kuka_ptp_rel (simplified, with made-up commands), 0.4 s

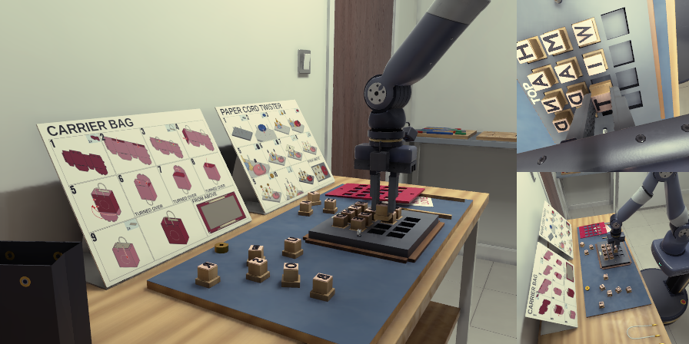R joints 14 35 104 0 41 76, 428 -89 83, -1 0 -100, -100 -1 1, 22. Torso joints 511. Base. Camera 154 784 337, 54 -82 -20, -84 -55 -1

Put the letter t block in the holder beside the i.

PTP_REL {A1 0.10, A2 0.58, A3 0.38, A4 0.16, A5 -0.97, A6 0.44}
GRIP(0.0)
